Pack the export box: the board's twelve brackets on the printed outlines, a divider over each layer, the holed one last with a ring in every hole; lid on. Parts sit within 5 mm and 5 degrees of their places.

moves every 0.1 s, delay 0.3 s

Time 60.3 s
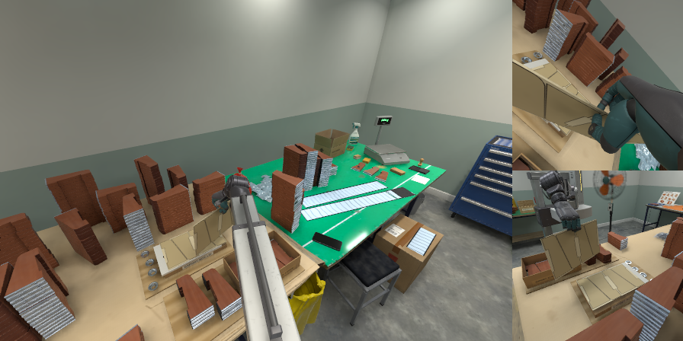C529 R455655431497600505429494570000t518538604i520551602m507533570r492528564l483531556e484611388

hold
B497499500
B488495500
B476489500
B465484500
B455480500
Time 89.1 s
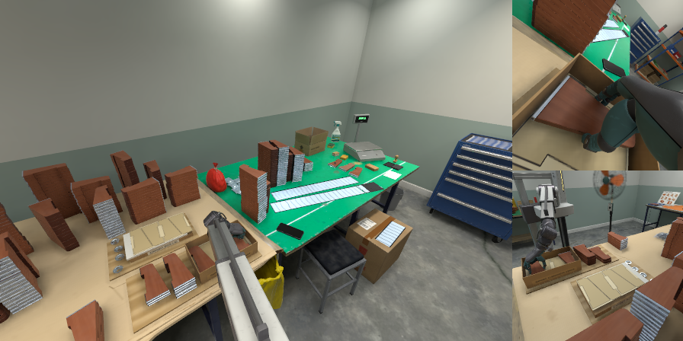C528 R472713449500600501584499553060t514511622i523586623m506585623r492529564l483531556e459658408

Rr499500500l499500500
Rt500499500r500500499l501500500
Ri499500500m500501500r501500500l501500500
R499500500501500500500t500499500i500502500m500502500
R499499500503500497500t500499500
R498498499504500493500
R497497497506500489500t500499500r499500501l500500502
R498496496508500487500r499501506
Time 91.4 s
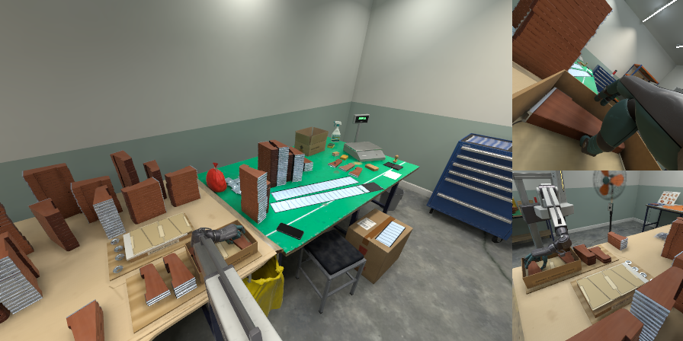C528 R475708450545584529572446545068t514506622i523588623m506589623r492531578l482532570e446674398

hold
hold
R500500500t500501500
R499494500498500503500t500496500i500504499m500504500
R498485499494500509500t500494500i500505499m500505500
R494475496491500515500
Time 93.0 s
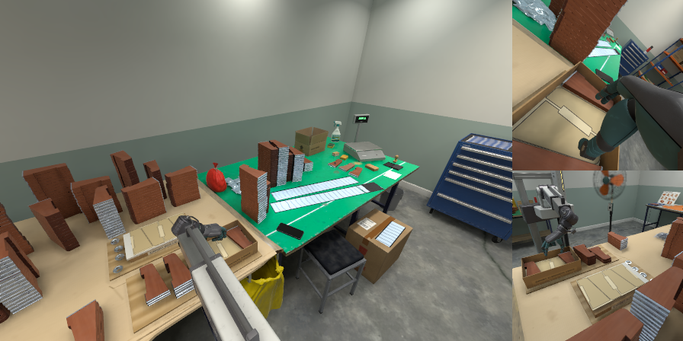C528 R448694428510599509579486560077t515501622i523593622m506594623r492532578l482532570e438646385

R456502465497496504500
R457502466497495503500
R459503467497495503500
R468508475498496503500
R483518488
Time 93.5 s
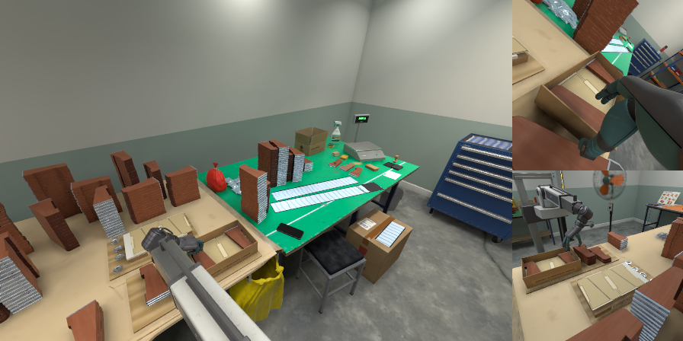C528 R421695406503600504573495568077t515501622i523593622m506594623r492532578l482532570e419644365

R494519497
R499509500
R501502501499500500500
hold
R500500501
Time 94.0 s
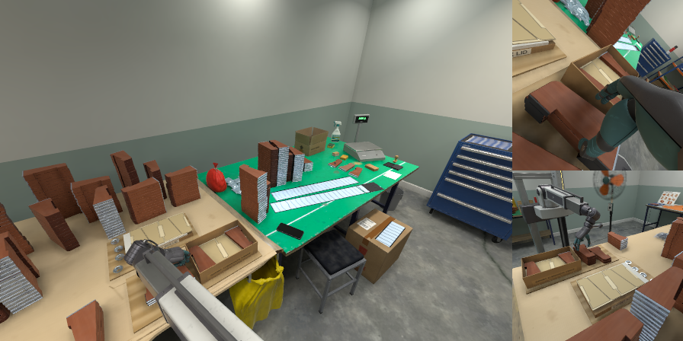C528 R412701399501600503570498571077t515501622i523593622m506594623r492532578l482532570e413648359

hold
R500502500t500501500i500492501m500498500
R501509500t500504500i500489501m500495500
R502515499i500490501
R501512499t500504500i500493500m500495500
R500506500500500501500t500504500i500499500m500495500
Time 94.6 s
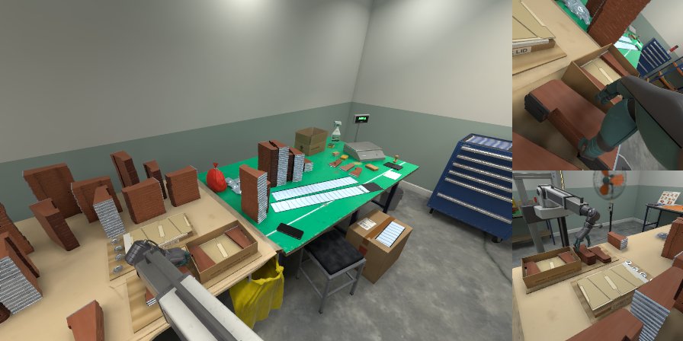C528 R412702399501600502570498571071t515503622i523586623m506591623r492532578l482532570e414650360

Rt500499500m500495500
Rm500495500
Rm500495500
Rm500499500
Rt500512500i500493500m500495499r500499498l501500499
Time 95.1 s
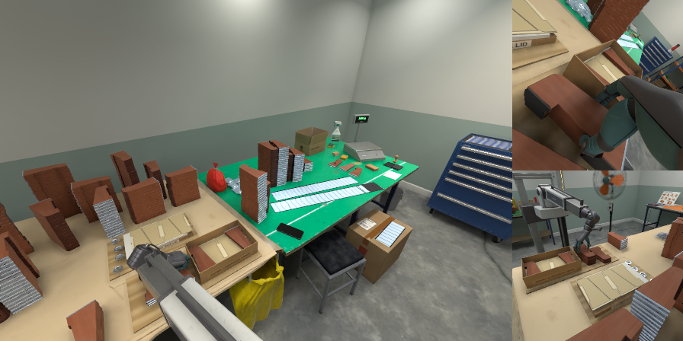C528 R412706399500600502570499571064t516505622i524584623m506585623r492532578l482532570e414652359

Rt501525498i499487500m500489498r500499496l501499496
Rt501533495i499483499m499484496l502499496
Rm499483496r500499496l502499496
Rt501533493i499480498m499481496r500499496l502500496
Rr500499496l501499496
R501499501r500499496l501499496
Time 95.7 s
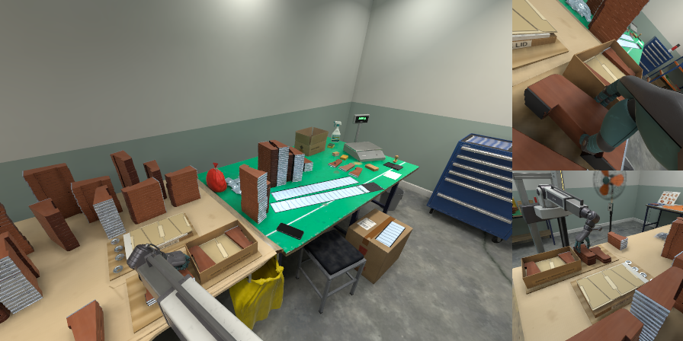C528 R412706399500600502571499571059t516508622i524582623m506582623r492531575l483531566e414652359

R501495501r500499496l500499496
R500484501r500499496
R502474502r500499496
R513472510501500499500r500500496l500501499
R526477520501500498500
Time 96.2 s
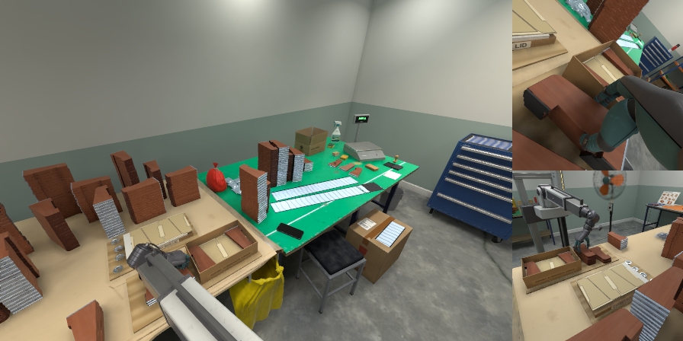C528 R412704399500600502571499571059t516508623i524582623m506582623r492529569l484530560e414652359

R537487529502500497500
R544497534502500496500i498480498r500500497l501500499
R547501536502500496500
R548501536503500496500
R548501536503500497500
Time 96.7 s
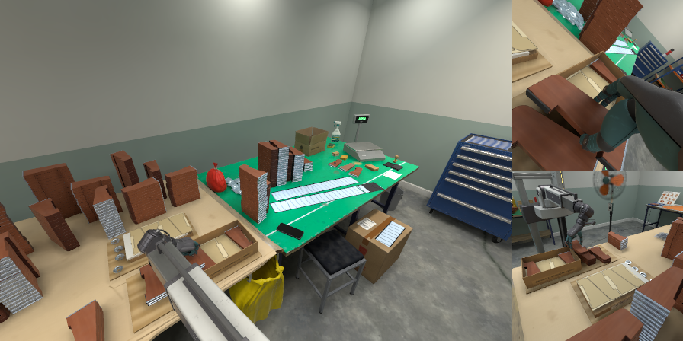C528 R428693410504600504570494571059t516508623i524582623m506582623r492529565l483531557e426643368

R548502535503500496500
R546502534503500496500
R543501533503500497500
R534501527503500497500
R524502519
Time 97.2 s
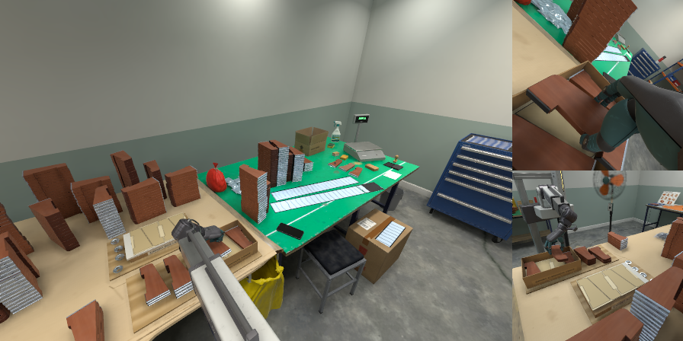C528 R452694427510599508570487571059t516508623i524582623m506582623r492528564l483531556e442645379

R512501510
hold
hold
R499500500
R500501500
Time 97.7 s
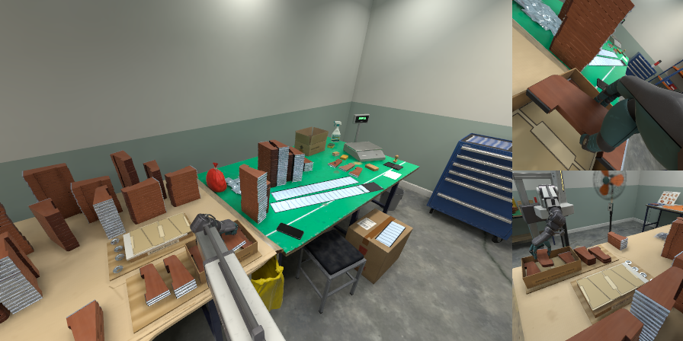C528 R465695438513599511569483570059t516508623i524582623m506582623r492528564l483531556e453647388

R499504501501501500500
R499509502
R499522502
R500533501
R500532500
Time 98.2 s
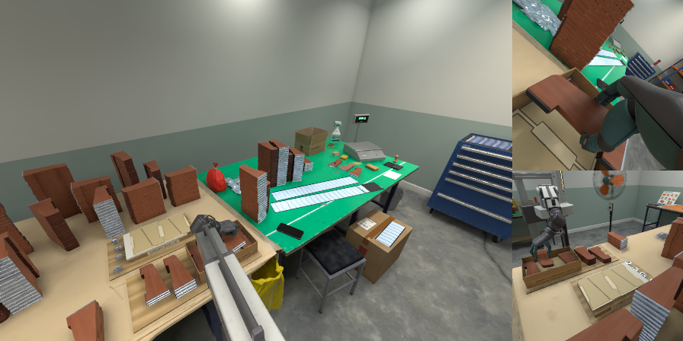C528 R465696438513598512570482569059t516508623i524581623m506582623r492528564l483531556e453648388

R500524500
R500513500
hold
hold
R500500501t501525495i499485498m500486497
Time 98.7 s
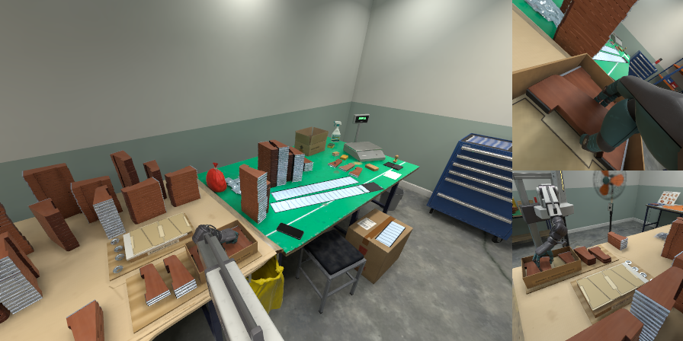C528 R465711438513598512570482569059t516508623i524581623m506582623r492528564l483531556e453660389

R500500501500499500500t500509499i500495500m500495499r500500499
R500500501t500499500i500501500m500501500r500500501
Rr499500500
R501499501t500499500i499500500r500500499
R501497501i500501500m500501500r500500499
R501491501t500497500i500503500m500503500
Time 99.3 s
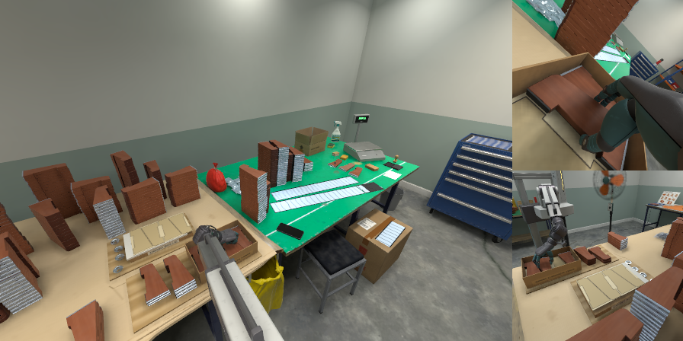C528 R465711439513598512569482570062t516507623i524583623m506584623r492528565l484531556e453661389

R501484501t500495499i500507500m500507500r500500503l500500502
R501476501t500494499i500509499m500509500l499500508
R497471499t499497499i500506499r499502509l499500507
R484474489499501501500t499500500l499501509
R469480478498501502500r499501505
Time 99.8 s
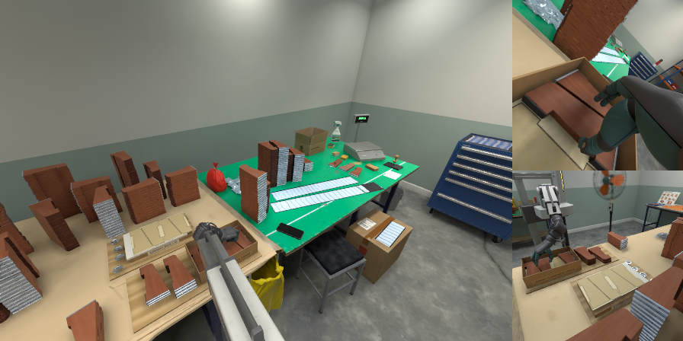C528 R466705439513598512569482570072t516502622i524589623m506589623r493528566l483530557e454658389

R460488472498500502500r500501503l500502505
R456497469497500503500r500501503l500501502
R455500468497500503500l500501502
R455500468497500503500l500501502
R455500468497500504500
